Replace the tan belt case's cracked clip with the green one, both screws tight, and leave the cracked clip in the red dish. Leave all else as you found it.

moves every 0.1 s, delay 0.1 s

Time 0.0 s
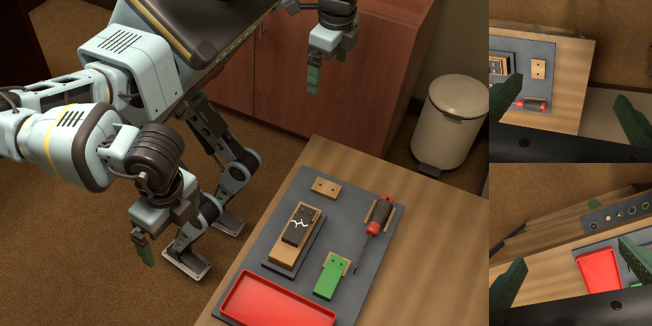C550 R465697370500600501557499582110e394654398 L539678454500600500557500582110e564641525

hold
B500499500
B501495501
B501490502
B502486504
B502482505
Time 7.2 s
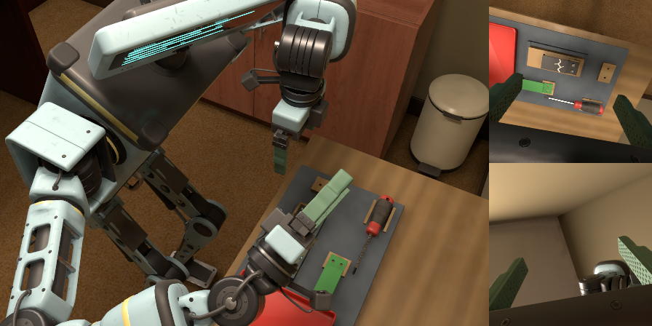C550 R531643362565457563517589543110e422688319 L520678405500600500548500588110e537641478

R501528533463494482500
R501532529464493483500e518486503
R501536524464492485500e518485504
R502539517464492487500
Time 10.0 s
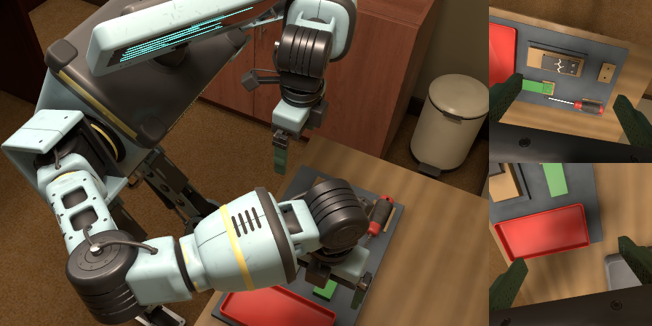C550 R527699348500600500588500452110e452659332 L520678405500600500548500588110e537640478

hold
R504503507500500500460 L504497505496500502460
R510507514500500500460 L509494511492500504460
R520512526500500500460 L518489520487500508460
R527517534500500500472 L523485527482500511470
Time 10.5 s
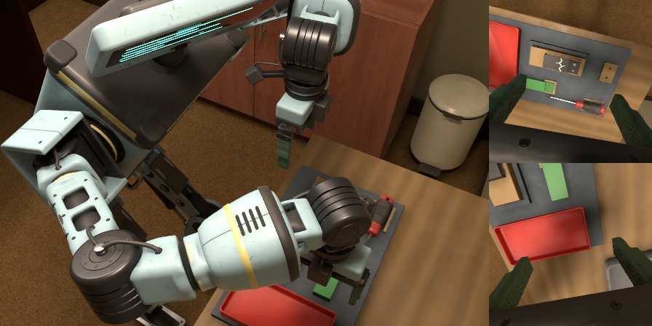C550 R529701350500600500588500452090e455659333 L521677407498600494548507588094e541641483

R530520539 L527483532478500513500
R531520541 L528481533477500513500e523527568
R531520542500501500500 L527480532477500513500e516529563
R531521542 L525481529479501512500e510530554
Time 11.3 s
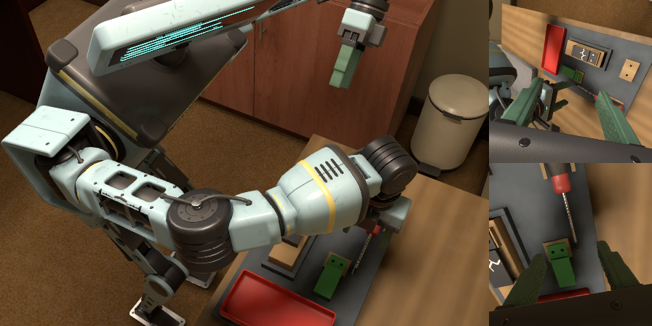C550 R555718385499600500588501452062e483666356 L541663430469576443537565567064e555661528

R521514527
R514509518
R506504508
R502502502500500500500
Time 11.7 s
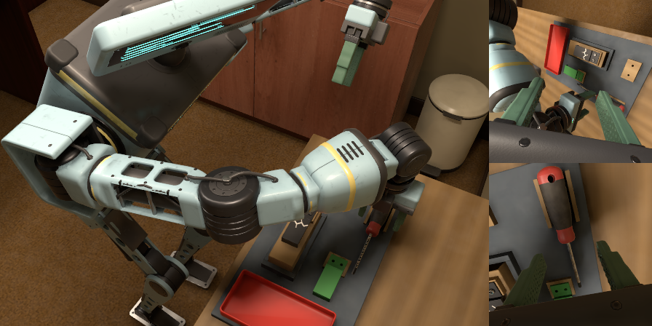C550 R564724397500600500588500452062e492671370 L541663431468575442536566566064e555662528

R500500499
hold
R500500500
R499506501
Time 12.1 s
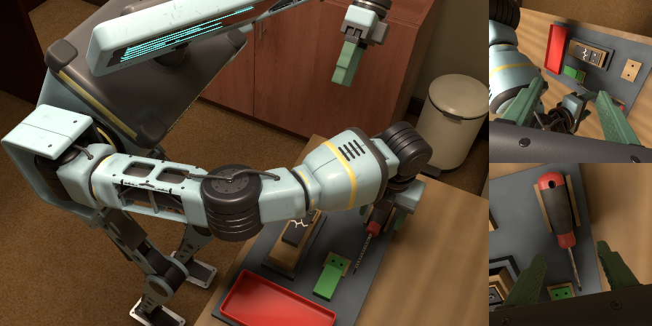C550 R564725398500600500588500452062e492671371 L541663431468575442536566566064e555661528

R498513501
R497520501
R497524502e500507496
R498524502
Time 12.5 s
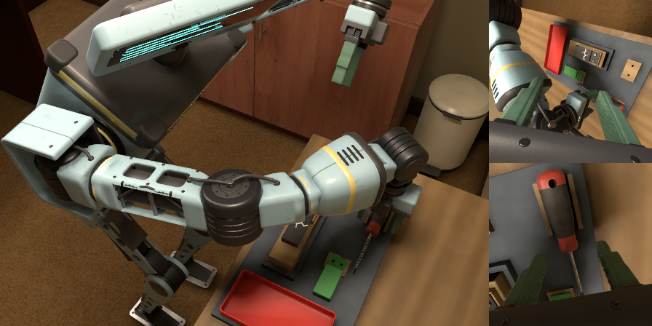C550 R564730398500600500588500452062e492673369 L541663431468575442536566566064e555661528

R499518501 L500500500
R500512500
R500507500
R500503500
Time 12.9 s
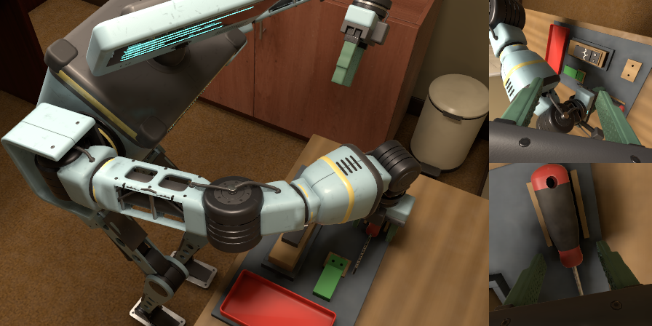C550 R563738399500600500588500452062e492677369 L541663431468575442536566566064e555661528

hold
hold
R500500500500500500460
R500500500500500500460
R500500500500500500460
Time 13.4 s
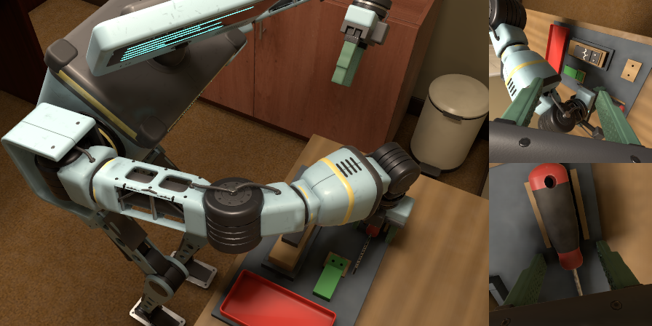C550 R563739399500600500588500452062e492677369 L541663431468575442536566566064e555661528

R500500500500500500460
R500500500500500500467
hold
hold
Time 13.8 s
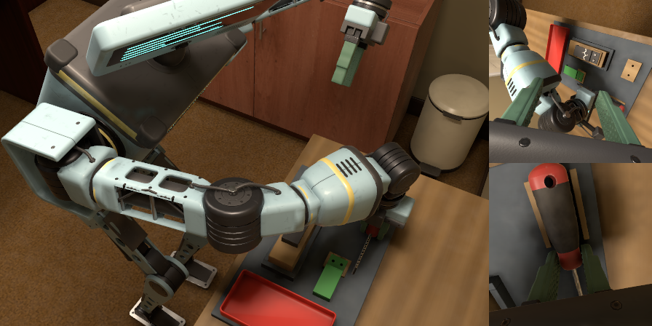C550 R563739399500600500588500452026e492677369 L541663431468575442536566566064e555661528

hold
R500495500
R500489500
R498480501501500499500
R495473501504500498500
R490467503508500495500
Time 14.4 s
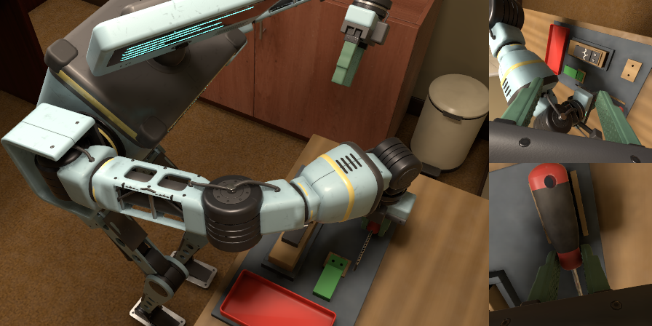C550 R563734399500600500588500452026e492675368 L541663431468575442536566566064e555661528

R483465505513500493500 L500500499
R476462506518500490500 L501503496
R472460507522500488500 L503506492
R470460507523500488500 L506511485
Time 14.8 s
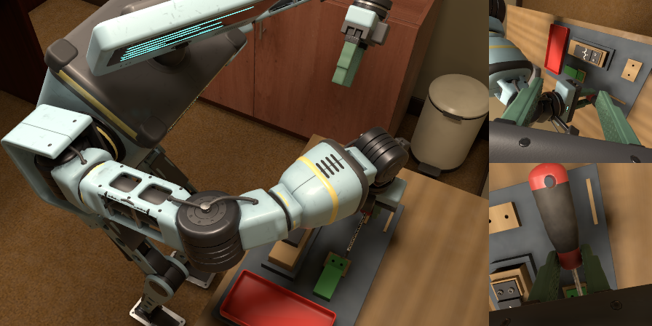C550 R556719401511598518588499452026e482669353 L542663430468575442536566566064e555662528

R471461507523500488500 L509515480
R472462507522500489500e460507466 L508519477
R474465506520499489500 L505521477
R480472505515499492500 L498524477
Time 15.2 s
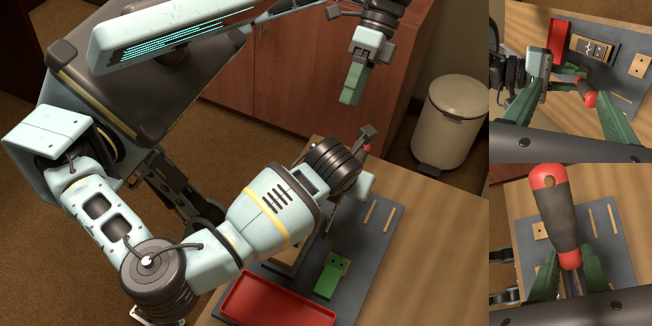C550 R543702404527583549587500451026e465672335 L545669422468575442536566566064e557664522

R487483503510500495500 L494526477
R495492502505500497500 L492527479e502506488
R499498501 L490525481
R500499500501500500500 L490521484
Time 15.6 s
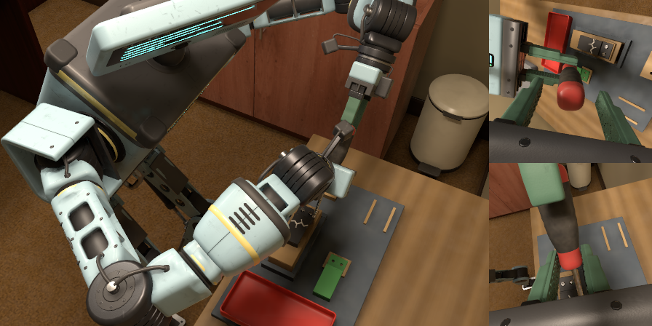C550 R537694405534571561588500452026e456674330 L543681412468575442536566566064e558667516

R500499500 L492517487
L495512491
L497508494
hold
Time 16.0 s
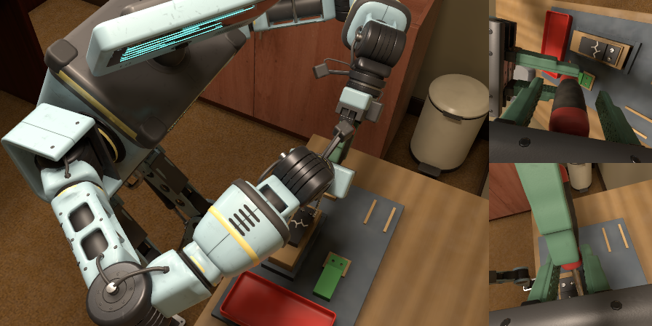C550 R537694405534571562587500452026e456675330 L540688406468575442536566566064e559670512

hold
hold
L500500500
L499500500500500500460
L500500500500500500460
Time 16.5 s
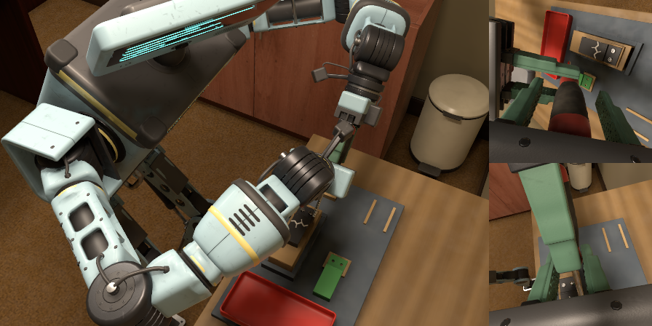C550 R537694405534571562588500452026e456675330 L539689406468575442536566566064e559670511

L500500500500500500460
L500500500500500500460
L500500500500500500468
hold
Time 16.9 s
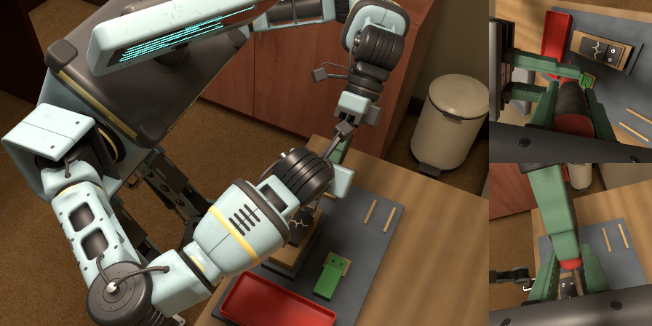C550 R537694406534571562588500452026e456675330 L539689406468575442536566566029e559670511

hold
hold
R500500500500500500528
hold
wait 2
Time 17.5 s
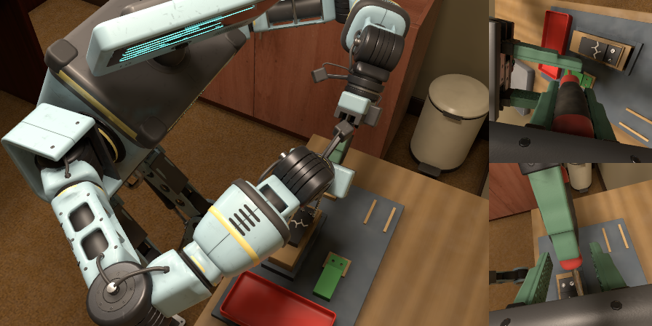C550 R537694406534571562588500452053e456675330 L539689406468575442536566566029e559670511

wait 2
R499498498
R497494495
R494488490 L499500500502497501500
R490483484 L498500499506491503500
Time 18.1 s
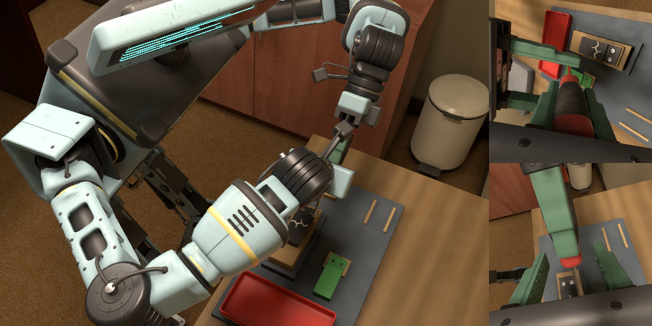C550 R537693405534571562587500452054e455674329 L539689406468575442536566566029e559670511

R486482479 L497501498511484505500
R483486475502500499500 L496501498518475507500
R479496473504500498500 L495501498522468509500e489468480
R475506472505500497500 L494501497524464510500e485464477
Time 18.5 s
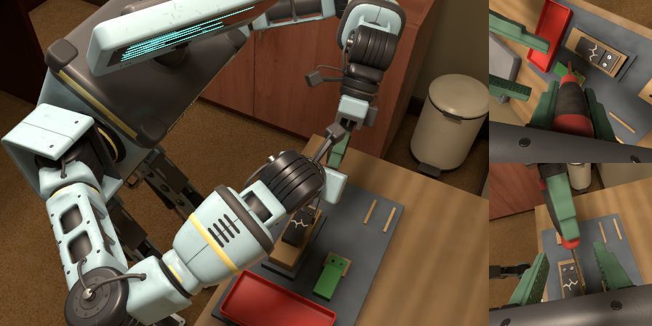C550 R531686396535570563587500451054e448674326 L538690405475582449514555582029e557664508

R475517475505500497500 L494501497523462510500
R479525482505499497500 L494500498519460509500
R486534491e475519494 L496501499515458508500
R493541500501500499500e484516497 L498500499511457507500
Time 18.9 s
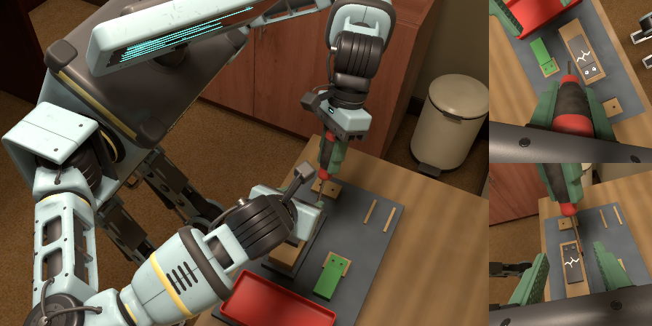C550 R521692386538563568588500452054e433682320 L535690404486593467457524587029e551651498

R498544507e490515498 L498499498509455505500
R500542510e498514500 L498499498508455504500e489487489
R502537511 L497500499508455504500e494497487
R505531512 L497501500508455505500e494498485
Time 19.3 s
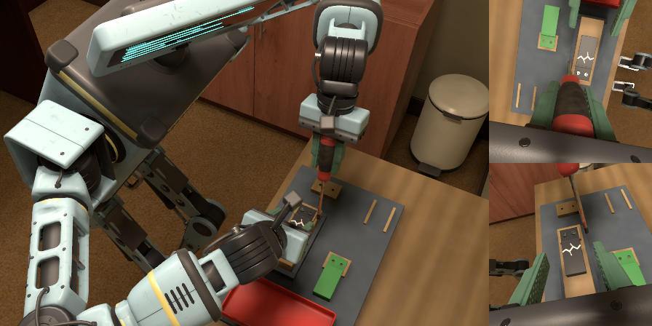C550 R519710388538562569588500452054e428689319 L534690403497597476410508543029e545643493

R506524510 L498500500508455505500e494500483
R504515507 L497499499508455504500
R502509504 L496500499508455504500e492499482
L496499499508456504500e493500483
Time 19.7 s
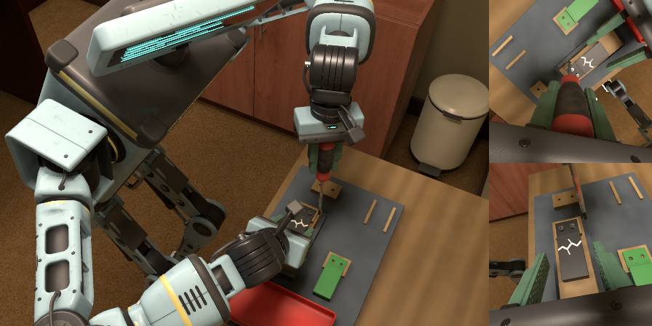C550 R521721392538562569588500452054e431693320 L533690403502599488402499478029e542642486

L497500500507462504500e493499486
L497500500505471503500
L497500500503482501500
L499499500
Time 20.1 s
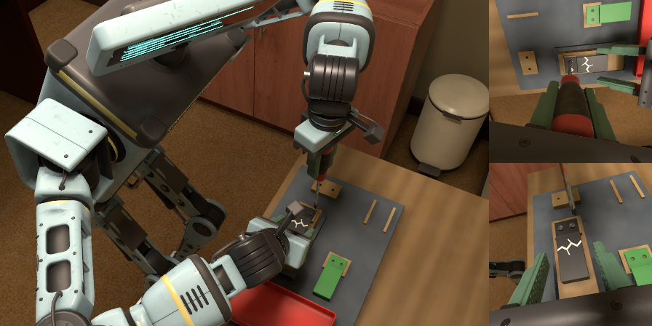C550 R521722392538562569588500452054e431693320 L532690403500600499430499429029e539641480

hold
L500500500500500501500
L500500500
hold
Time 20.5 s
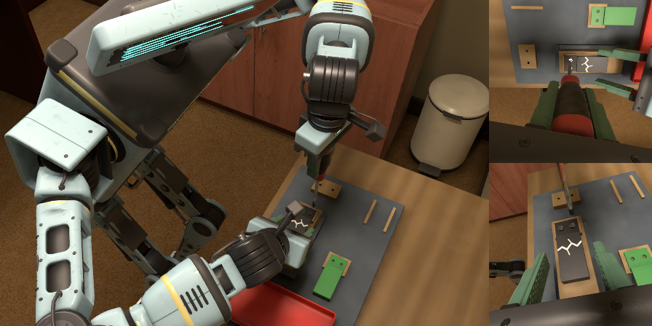C550 R521722392538562569588500452054e431693320 L531690403500600500435500424029e538641479

R500500500500500500466 L499500500500505500500
L497500499500514500500
L496500500500528500500
L497501501500545500500
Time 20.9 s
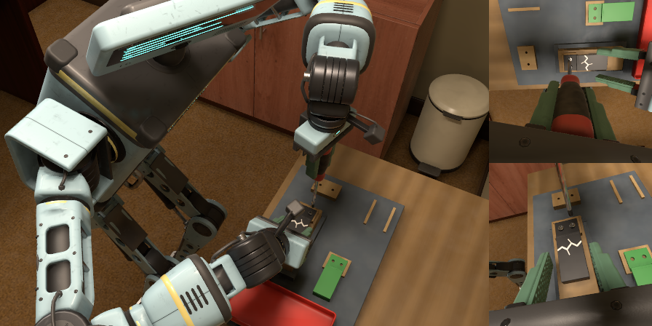C550 R521722392538562569588500452038e431693320 L531690403500600500428500431029e539642479

L499501502500555500500
R500501501 L501501502500559500500e507512500
R500502502 L501501501500559500500
R500504502 L501501501500559500500
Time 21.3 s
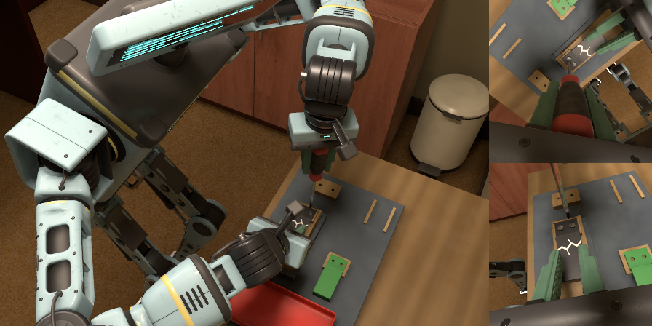C550 R521722392538562569588500452020e431693320 L530690403500600500400500501029e542647478

R501505502 L501501501500560501500
R501505503 L502501501500559501500e505510500
R501504503 L502501500499559500500
R500503502 L501501500499559500500
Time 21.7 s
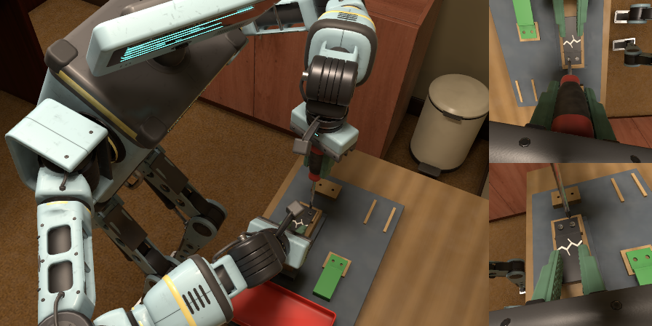C550 R521724393538562569588500452020e432694320 L531691404500600500438499578029e544652477

R500503501 L501501500500560500500
R501502501 L502501499500560500500
R501502501 L501501499500554500500e499499498
R500503501 L501501499500545500500e498494501
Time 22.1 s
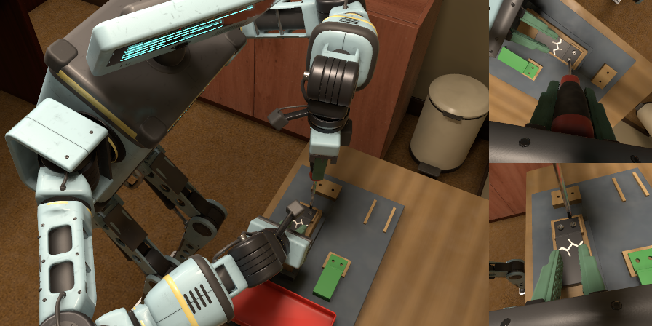C550 R522725394538562569588500452020e432694320 L531691403500600500523500597029e546658476

L501500500500531500500
R500503500500500501500 L501500500500514500500
hold
hold
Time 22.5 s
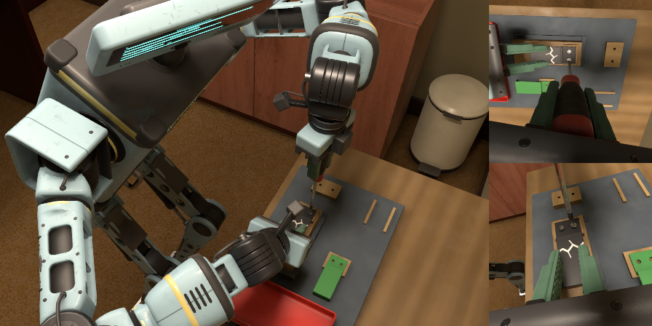C550 R522725395538561569588500452020e432695320 L532692403500600500565500576029e546657476

L499500500500500500500
L499504499
L500512499
L501514500500491500500
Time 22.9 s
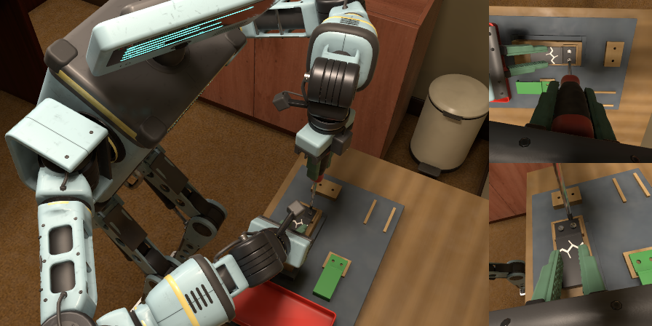C550 R522725395538561569588500452020e432695320 L532692403500600500565500576029e546657476

L500508501500476500500
L499504500500460500500e498492502
L499504500501448500500
L499504500501442501500
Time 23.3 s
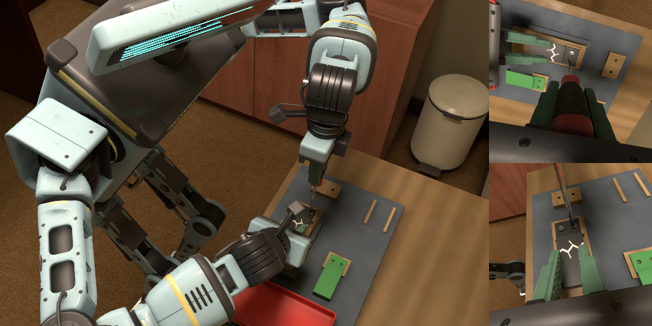C550 R522725395538561569588500452020e432695320 L531695403500600499536500593029e546656477

L499504500500440501500
L499504500500440500500e496489503
L498504500501440500500e495488503
L498504499501440500500e494488502
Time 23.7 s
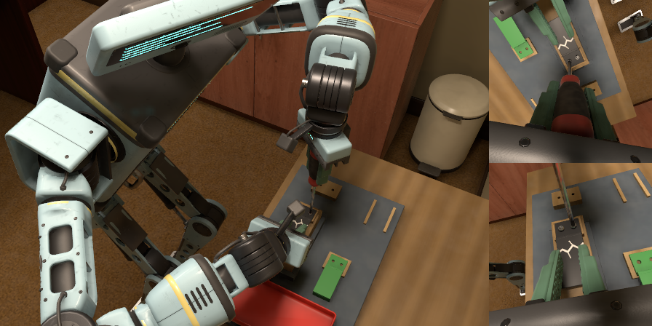C550 R522725395538561569588500452020e433695320 L531695404500600500452500587029e545652478

L498504499501440500500e494489501
L499504499500440501500e493487500
L499504498500440501500
L499504498501440501500
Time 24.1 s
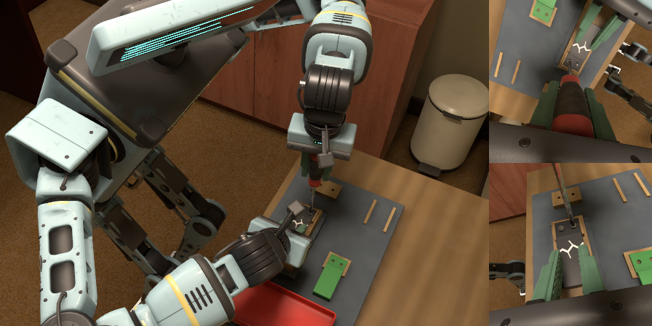C550 R522725395538561569588500452020e433695320 L530695403500600500401500517029e542646479

L499504498501440500500
L500504498500440500500
L500504498500440500500e489486499
L501504498500440500500e487485499
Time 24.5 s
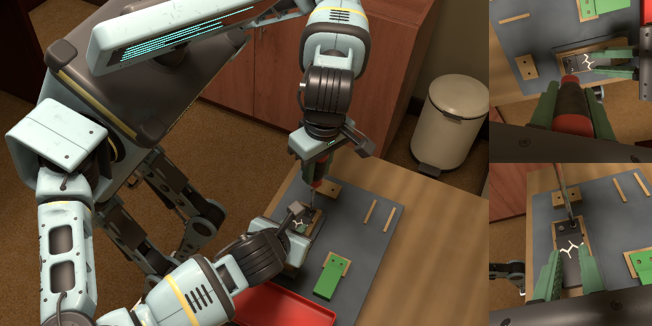C550 R522725395538561569588500452020e432695320 L530695403500600500425500433029e538641479

L501504498500440500500e487486499
L502504498500440500500e487487498
L502504499500440500500e486486498
L502504499500440500500e485486498
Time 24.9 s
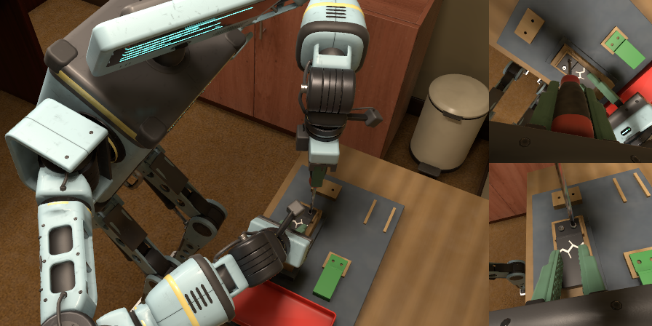C550 R522725395538561569588500452020e433695320 L531695402500600500505500400029e532634479

L502504499501440500500e484487497
L501501499501453500500e487490497
L501496500500477500500
L500494500500503500500e509506502
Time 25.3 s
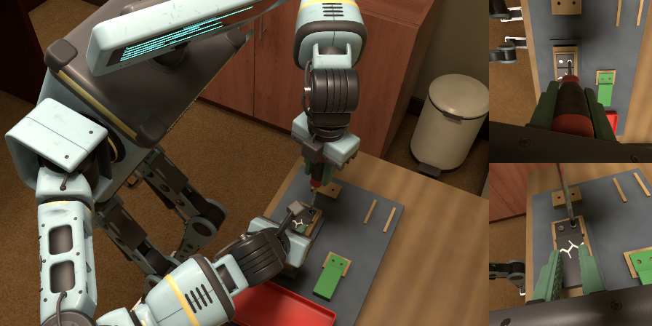C550 R522725395538561569588500452020e432695320 L531695402500600500577501436029e526629478

L499495499500524500500e524521503
L500499499500540500500e524524501
L500500500499551500500
L498499500499557500500
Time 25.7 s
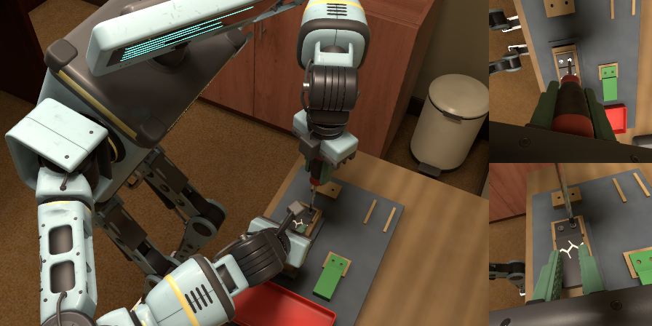C550 R522725395538561569588500452020e432695320 L531693402500600500555500417029e533635479

L498500500500559500500
L499500500500559500500
L499500501500559500500
L499500501500559500500e507511500
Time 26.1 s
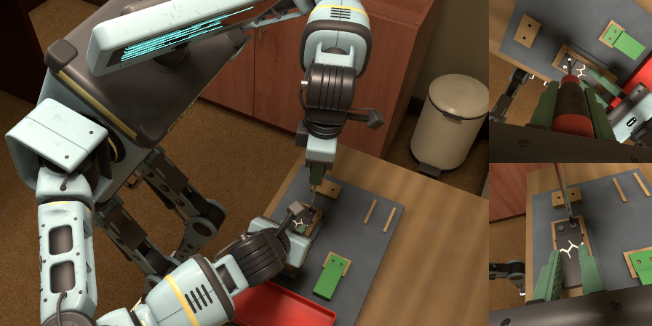C550 R522725395538561569588500452020e432695320 L530693402500600500471500404029e539642479

L499500501500559500500
L500500501500559500500
L501500501500559501500
L501500502500559501500e506510499
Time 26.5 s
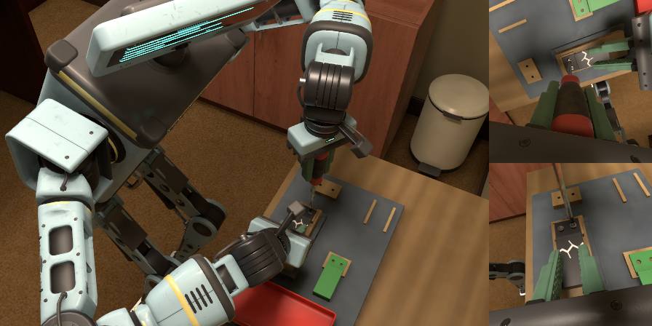C550 R522725395538561569588500452020e433695320 L530693403500600500407500462029e542647478

L501500502500559500500
L501500501500560500500
L501500501500560500500
L501500500500559500500
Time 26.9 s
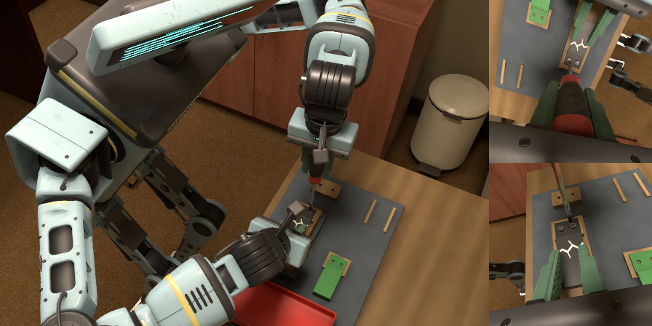C550 R522725395538561569588500452020e432695320 L530693403500600500408500539029e545652478

L502500500500560501500e503509498
L502500500500560501500
L502500499500559500500
L501500499500559500500
